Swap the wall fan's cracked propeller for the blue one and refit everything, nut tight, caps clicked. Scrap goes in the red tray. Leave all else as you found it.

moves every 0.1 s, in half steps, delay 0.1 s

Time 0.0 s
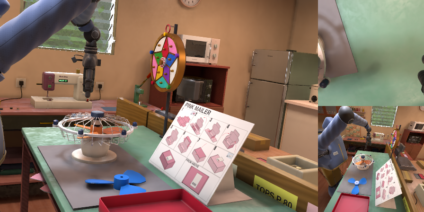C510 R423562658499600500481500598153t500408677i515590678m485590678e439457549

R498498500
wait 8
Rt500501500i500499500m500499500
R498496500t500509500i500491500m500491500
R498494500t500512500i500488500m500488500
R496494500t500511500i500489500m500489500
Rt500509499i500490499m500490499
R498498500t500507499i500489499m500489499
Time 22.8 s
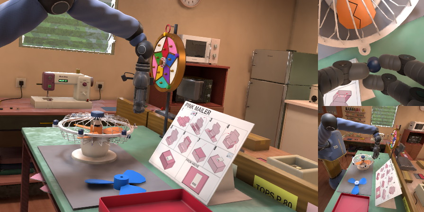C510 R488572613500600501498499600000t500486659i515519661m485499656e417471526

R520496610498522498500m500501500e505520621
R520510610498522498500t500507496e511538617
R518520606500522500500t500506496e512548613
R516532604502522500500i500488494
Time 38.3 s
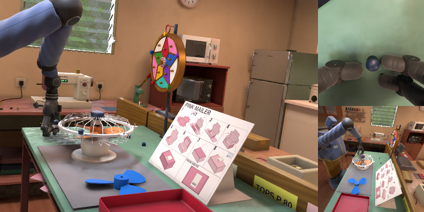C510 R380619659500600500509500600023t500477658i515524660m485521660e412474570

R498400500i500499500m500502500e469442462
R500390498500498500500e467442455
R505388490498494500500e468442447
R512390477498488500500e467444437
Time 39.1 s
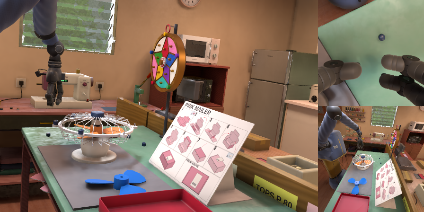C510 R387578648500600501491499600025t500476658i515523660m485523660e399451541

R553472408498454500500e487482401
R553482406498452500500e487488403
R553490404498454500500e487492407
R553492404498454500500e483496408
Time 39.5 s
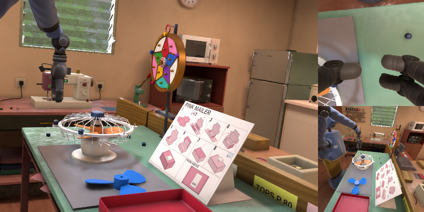C510 R397573630500600501462499593025t500476658i515523660m485523660e397448524

R553490404498452500500e481498410
R555488404498452500500e478500414
R555488404498454498500e476500416
R553490404498454498500e474502420
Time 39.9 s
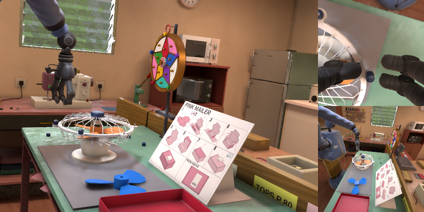C510 R410571606499600501430499571025t500476658i515523660m485523660e391448499

R553490404498452498500e474504424
R555488404498452498500e488522421
R555490404496452498500e500536418
R555492404496452498500e492530425
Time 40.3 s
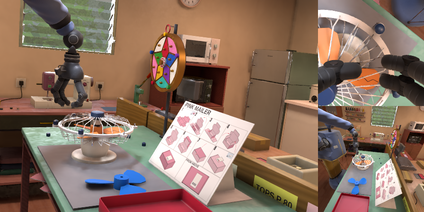C510 R422569585499600501410499543025t500476658i515523660m485523660e388452480

R555494404498454498500e493534427
R553496404498454498500e500544426
R551508408498456500500
R546524417496460500500
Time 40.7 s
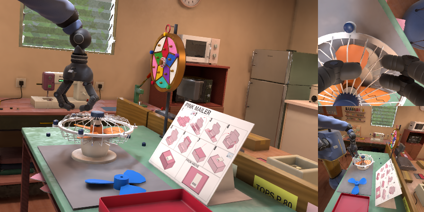C510 R432569567500600502401499513025t500476658i515523660m485523660e386458468

R534532442496470498500
R518532471496484498500
R505524492498494498500
R500510500
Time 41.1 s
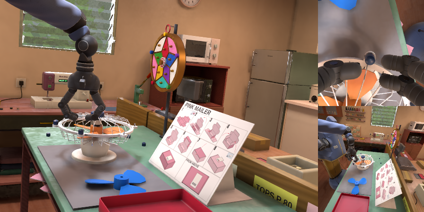C510 R440575553499600501400499491025t500476658i515523660m485523660e386464460

hold
hold
hold
R500510502t500501500i500499500m500499500
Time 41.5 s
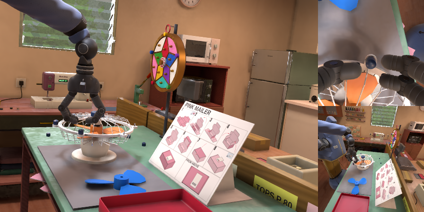C510 R440577553500600500400500491025t500476658i515523660m485523660e387465460

R502522500t500503499i500498499m500498499e510510501
R502534500t500501500i500499500m500499500e514514499
R498538500t500503499i500498499m500498499e516520497
R496532502t500499501i500500501m500500501
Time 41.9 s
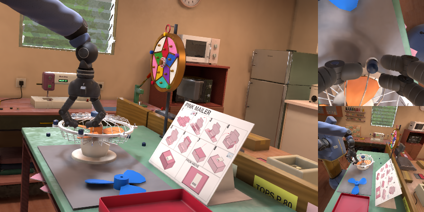C510 R441581553500600500400500491022t500477658i515522659m485522659e389466460

R498518502
R498506502
hold
hold
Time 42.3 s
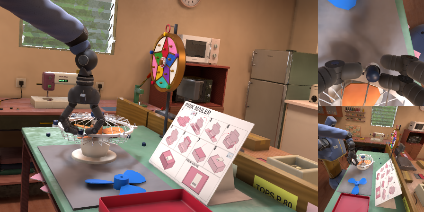C510 R441587553500600500400500491023t500477659i515522660m485522660e391468460

Rt500504500i500496500m500495500
Rt500505500i500495500
Ri500495500m500495500
Rt500504500i500495500m500500499
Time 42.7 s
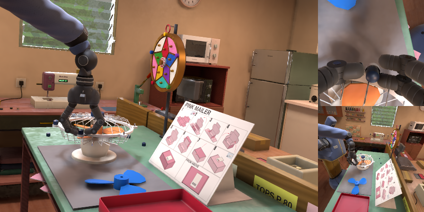C510 R441587553500600500400500491016t500481659i515518660m485520661e391469460

Rt500503500i500495500
Rt500503500i500495500
Rt500503500i500495500
Rt500504500i500495500
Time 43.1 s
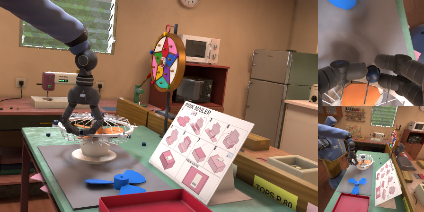C510 R441587553500600500400500491011t500484659i515513660m485521660e391469460

Rt500499500i500495500
Rt500501499i500498499m500497499
Rt500508494i500494495m500492496
Rt500515491i500490493m500487494
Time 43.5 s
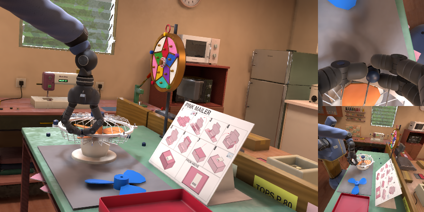C510 R441587553500600500400500491007t500485658i515508659m485520660e391469460

R498494502t500516490i500489493m500486493
R496480502m500485493
R494468502t500515490i500495498m500483492
R494472502t500515490i500495498m500482492
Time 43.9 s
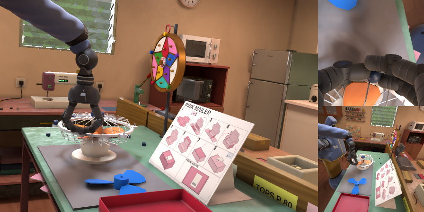C510 R441584553500600500400500491000t500488658i515501655m485521660e390467460

hold
Rt500516490i500495497m500481491
hold
hold
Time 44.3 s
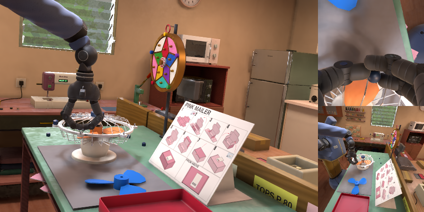C510 R441583553500600500400500491000t500488658i515500655m485521661e389467460

R498496502
hold
R498496502
hold
R498496502
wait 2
R498484502t500513492i500496498m500483492
R496468504t500511494i500498500m500484494
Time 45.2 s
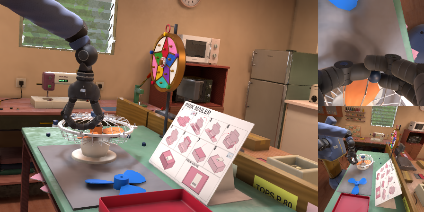C510 R441582553500600500400500491000t500488658i515500655m485521661e389467460

R487446517500498500500t500509495i500499500m500486494e481474511
R476434532498496500500t500508495
R460440557498492500500t500508495i500499500m500487494
R448460576500490500500t500507496i500500501m500488495
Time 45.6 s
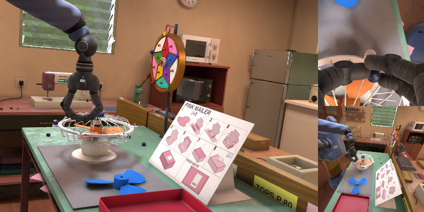C510 R439573556500600500401500489000t500488659i515500656m485521661e385462462

R441476588500488500500e506474549
R437488590500488500500i500501500e510474555
R435494591500488502500t500506496e514478555
R437496592502488502500e518484557
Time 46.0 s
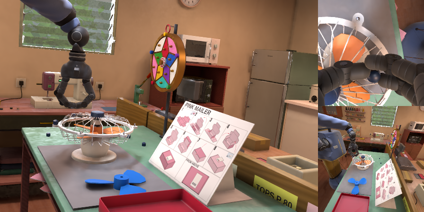C510 R427567573501600499402501481000t500488659i515501657m485521661e386455473

R437498592502486502500e520488560
R435500589502486500500e519488562
R435500591502488500500e517488565
R435500591502488502500e517488569
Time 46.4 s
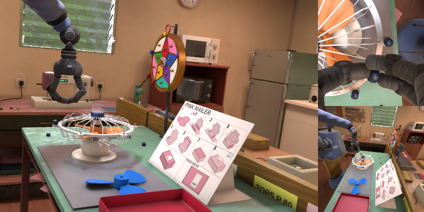C510 R414567592501600499404500472001t500488659i515501656m485520661e389450488

R435502591502488502500e517492573
R437506592502488500500e516494575
R439520588502488500500e522502580
R442536584502488502500e528510582
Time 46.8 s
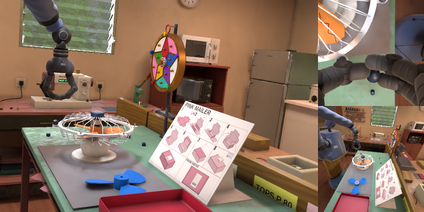C510 R401567611501600499407501464001t500488659i515501656m485520661e391447505

R450558573502490502500e536522581
R459576559502492502500e544532576
R471592540e549544564
R482602523502496500500e554552554
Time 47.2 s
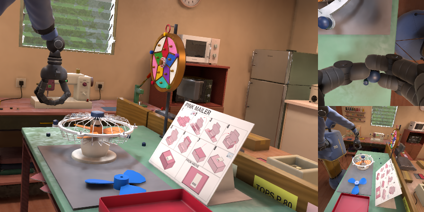C510 R390581627500600499410500457001t500488659i515501656m485520661e400451528

R491608509e555558546
R496606504e555560540
R496606502e551562540
R498598502e547560538
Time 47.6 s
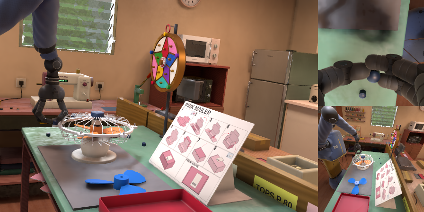C510 R389601629500600499410500456001t500487659i515501656m485520661e408460536

R498578500t500506497e538552531
R498554500e527538520
R498534500m500488494
R496520502t500505498m500491496
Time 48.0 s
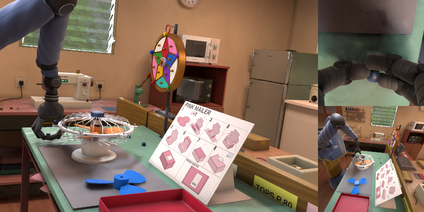C510 R389619629500600500410500456001t500487659i515501656m485520661e416470543

Rt500502499m500497499
R498500502t500499500i500501500m500501500
Rt500498500i500502500m500502500
Rt500497500i500504500m500503500
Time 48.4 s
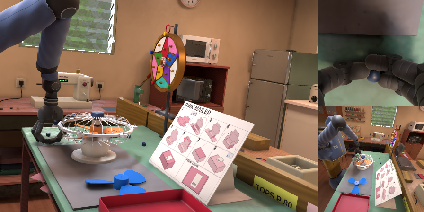C510 R389621629500600500410500456002t500487659i515502656m485521661e417472545

Rt500496499i500505500m500504499
Rt500489500i500517502m500509499
Rt500492499i500516503m500507499
Ri500514503m500502500
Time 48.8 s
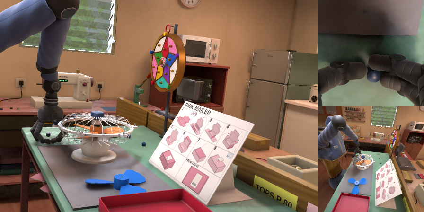C510 R389622629500600500410500456018t500479659i515512657m485527660e417472545

Rm500496500
Rm500493500
hold
hold
